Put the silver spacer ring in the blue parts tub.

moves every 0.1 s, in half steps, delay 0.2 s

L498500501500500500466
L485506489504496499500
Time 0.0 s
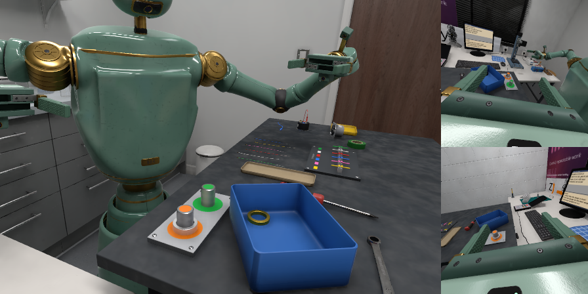C518 R432523349588507453453491412110e320500403 L559504427433507426426495567110e563539520

R498498501 L464516470509490498500
R498498501 L446528454513482494500
L433536444516478494500
L427538438518476493500
L426538437519476495500e510486487
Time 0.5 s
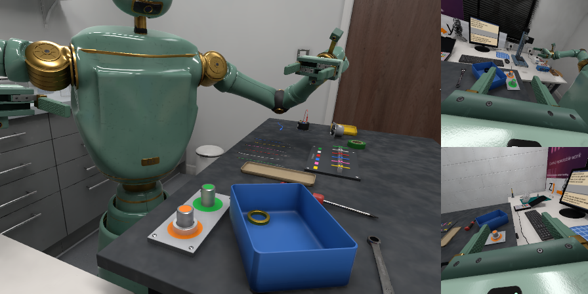C518 R432523349588507453453491412110e320500403 L550509420440515421420492559076e562540521

L426538439519476495500e513484471
L426540439518476493500e516490453
L427540441518476493500e513500432
L429540440518476493500e507510408
L429538440518474493500
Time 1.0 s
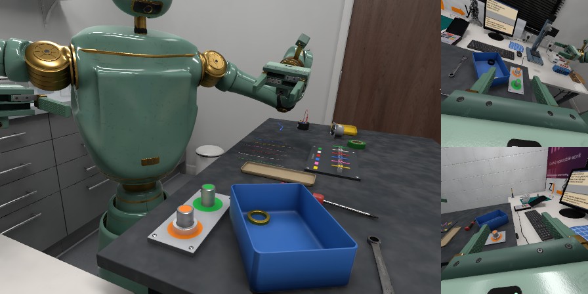C518 R432523349588507453453491412110e320500402 L530520403459532414409489539076e565537514

L429540440519474495500
L430542438519474495500
L432542440518476493500
L433540444518478493500e468484381
L435538447516478494500e484426396
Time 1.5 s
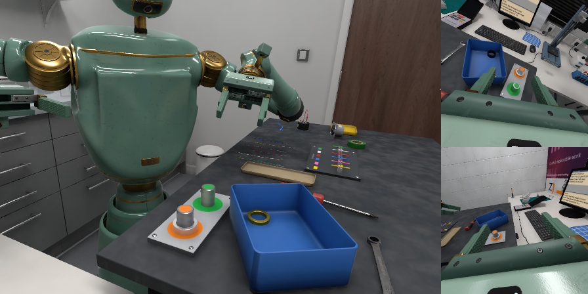C518 R432523349588507453453491412110e320500402 L511531386481548414402490516076e564540485

L439540449516480494500e493368407
L445546447516478494500e472358404
L449554446519476495500e444394401
L455556449518478493500e430440410
L463554455516480494500e429466424
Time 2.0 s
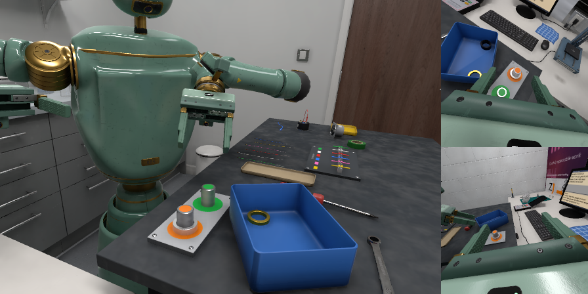C518 R432523349588507453453491412110e320500402 L494543372500561421400494496076e557518456

L479548465513484497500e446476448
L491540476510490497500e462480467
L498522488e479484484
L499506496502498499500e489486493
L500500500e496486498
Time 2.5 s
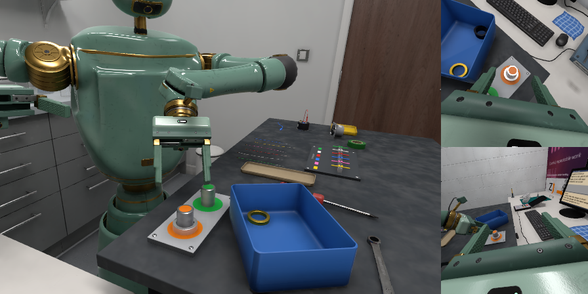C518 R432523349588507453453491412110e320500403 L488556362514570429402500481076e542508439

Le496488498
hold
hold
hold
hold
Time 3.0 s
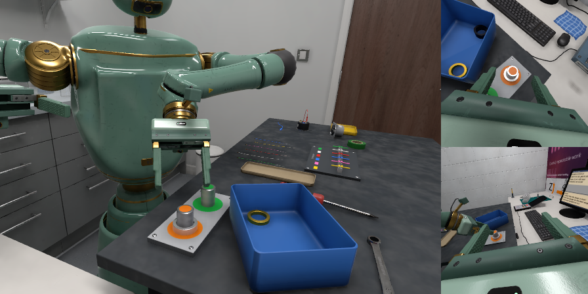C518 R432523349588507453453491412110e320500402 L488556361514570430402500481076e540505438

L504516492e493500495
L506534482498498501500e491504492
L506542479e491516492
L505542481e495524494
L506538482e491516492
L506536485e487506490
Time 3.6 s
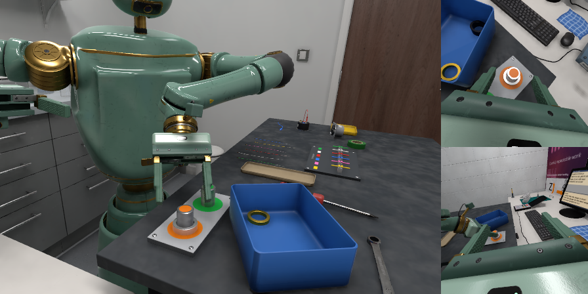C518 R432523349588507453453491412110e320500402 L489564358514569430402500480076e539506437

L503526487e493506495
L501520492e495510497
L502510496
hold
hold
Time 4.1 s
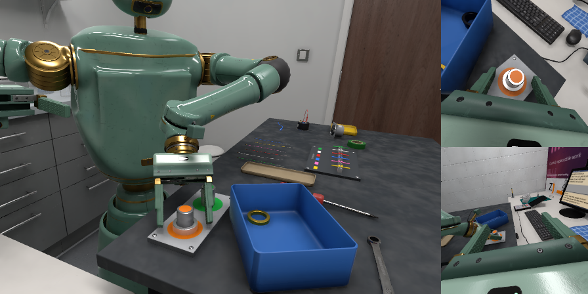C518 R432523349588507453453491412110e320500403 L490572354514569429402500480076e536510435

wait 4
L500498503500500500460
L501498502500500500460
L500498500500500500460
L500498500500500500490
L498490501500500500490
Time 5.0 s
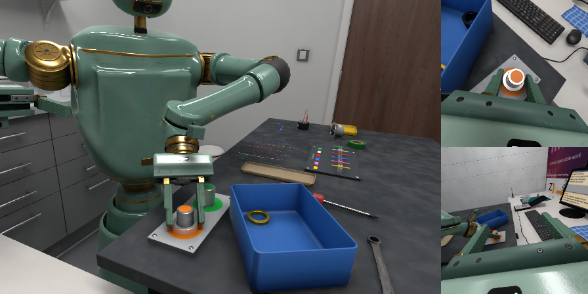C518 R432523349588507453453491412110e320500402 L490571354514569429402500480044e536510435

L498478501500500500490
L498466501
L501456502
L501448502
L503442500
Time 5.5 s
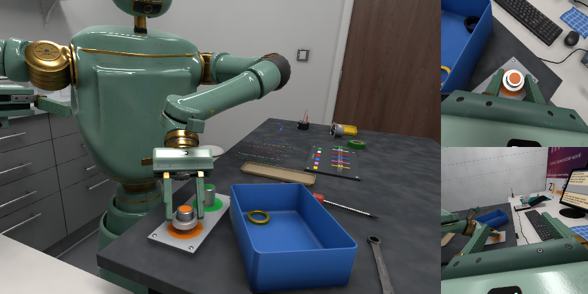C518 R432523349588507453453491412110e320500402 L490568354514570430402500480044e536507435

L517440499503502500500
L541438497508506501500
L566450495517510502500
L582466492521512503500
L589482491524512504500
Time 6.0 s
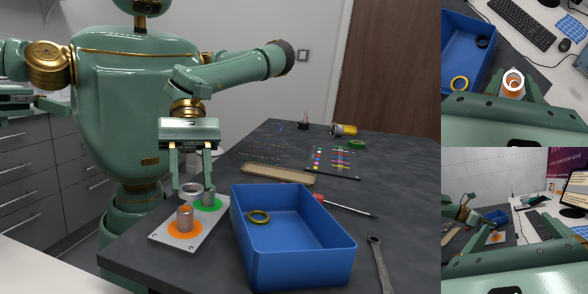C518 R432523349588507453453491412110e320500402 L494552354513572431402500482044e540498439

L592494491524512504500
L587502492524512504500
L580506493521510503500
L564510496517510502500
L551510496513508500500
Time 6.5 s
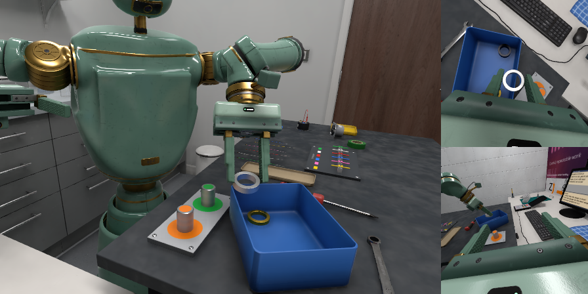C518 R432523349588507453453491412110e320500402 L518548351504585448400500492044e547497445

L533506499508504501500
L514502501504502499500
hold
hold
L500526500
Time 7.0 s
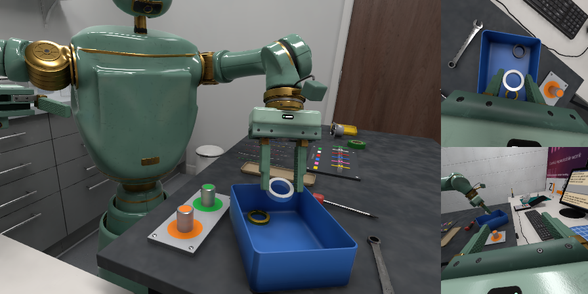C518 R432523349588507453453491412110e320500402 L530551350500591458400499498044e546499444

L499554498500498500500
L499566498
L500562500
L501558502
L500552503
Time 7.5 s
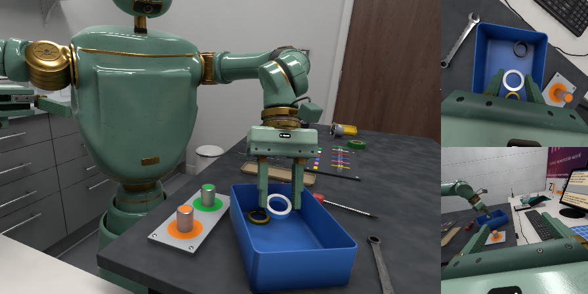C518 R432523349588507453453491412110e320500402 L530560350501591458400500497044e546504443

L500542503
L500530500
L500516500
hold
hold
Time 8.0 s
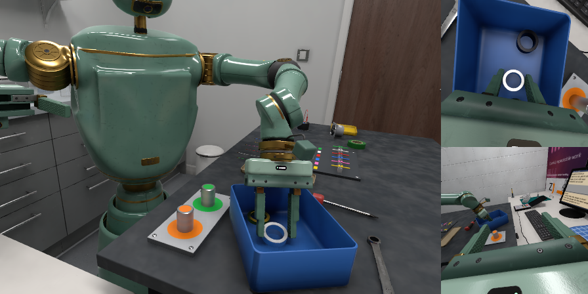C518 R432523349588507453453491412110e320500402 L530573350501591458400500498044e546511443

hold
L500500500500500500520
hold
hold
hold
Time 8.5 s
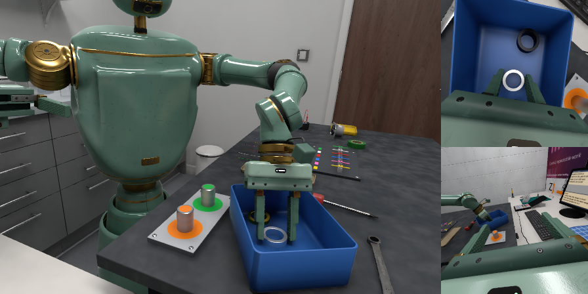C518 R432523349588507453453491412110e320500402 L530574350501591457400500498049e546511443

L500492503
L500466503
L500436503
L499412511
L498402520497500500500
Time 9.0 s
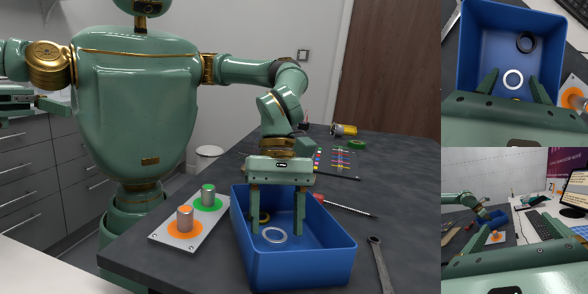C518 R432523349588507453453491412110e320500402 L530569350501590457400500497064e546510443

L499404527484500500500
L500416534470500499500
L502432546466500500500
L502446553467500499500
L500464550473500499500e539496569
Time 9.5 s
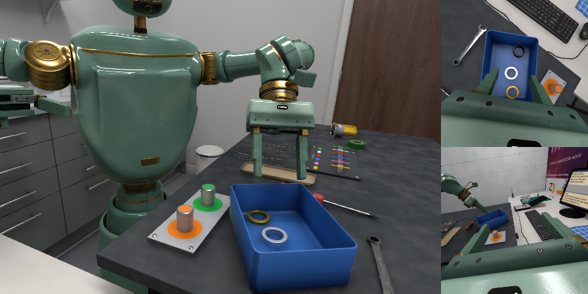C518 R432523349588507453453491412110e320500402 L530545356502583444400500497064e553498453

L498478541479500500500e528498555
L498490523
hold
L498500501498500501500
hold
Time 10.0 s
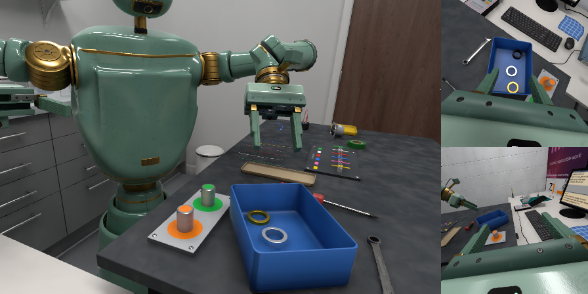C518 R432523349588507453453491412110e320500403 L530538366502571430400500497064e563497469

hold
hold
hold
hold
hold
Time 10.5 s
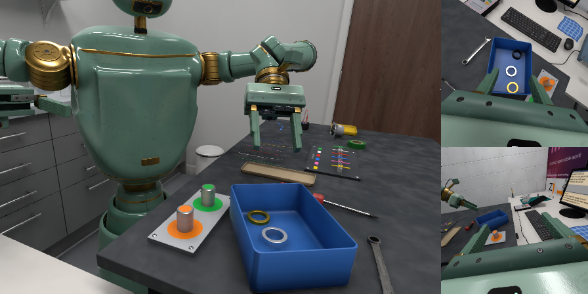C518 R432523349588507453453491412110e320500402 L529539366502571429400500497064e563497469

hold
hold
hold
hold
hold
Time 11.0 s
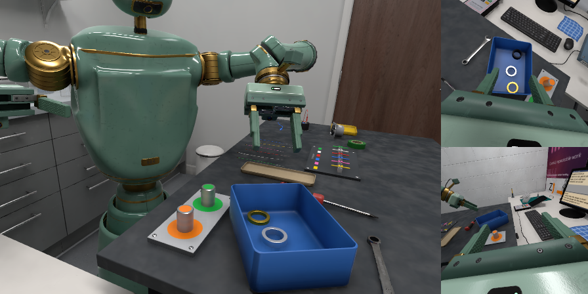C518 R432523349588507453453491412110e320500402 L529539366502571429400500497064e563497469

done
